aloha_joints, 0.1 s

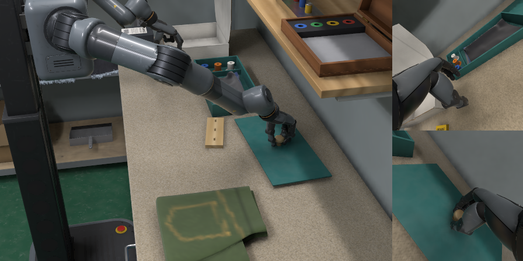R joints 69 53 -104 77 56 -18 48, 689 -224 828, 0 -1 -100, 93 36 0, 19, tips 17 27 123, 25 63 124, 6 61 125, -13 41 67. L joints -44 94 4 135 23 -37 73, 419 355 930, 1 0 -100, -100 -4 -1, 60, tips 17 -9 124, 27 -85 125, 6 -85 125, -13 -40 67. Torso joints 708. Base. Camera 152 -1648 1805, 15 84 -53, 98 -20 -3
[-0.774, 1.640, 0.075, 2.364, 0.410, -0.653, 1.266, 0.62, 0.017, -0.009, 0.124, 0.027, -0.085, 0.125, 0.006, -0.085, 0.125, -0.013, -0.040, 0.067, 1.204, 0.918, -1.808, 1.337, 0.985, -0.311, 0.846, 0.20, 0.017, 0.027, 0.123, 0.025, 0.063, 0.124, 0.006, 0.061, 0.125, -0.013, 0.041, 0.067, 0.708, 0.000, 0.000, 0.000]

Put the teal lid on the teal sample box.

[-0.774, 1.640, 0.075, 2.364, 0.410, -0.653, 1.266, 0.63, 0.017, -0.008, 0.124, 0.028, -0.085, 0.125, 0.006, -0.085, 0.125, -0.013, -0.040, 0.067, 1.204, 0.918, -1.808, 1.337, 0.985, -0.311, 0.846, 0.00, 0.017, 0.031, 0.123, 0.025, 0.059, 0.124, 0.006, 0.055, 0.125, -0.013, 0.041, 0.067, 0.708, 0.000, 0.000, 0.000]
